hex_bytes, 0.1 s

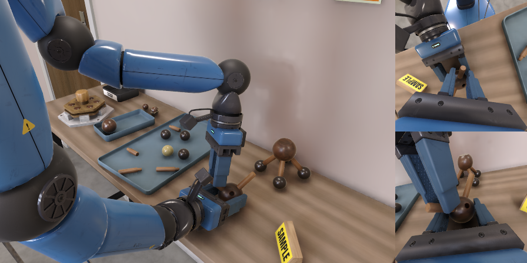R 56 498 564, 66 29 69, 72 0 -69, 58. L 28 450 568, -15 97 -22, -26 17 95, 27. Base. Camera 1327, -2 50 86, 100 4 0

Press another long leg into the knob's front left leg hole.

8008008008008008007CD7FB8017FF800808800B02800800800
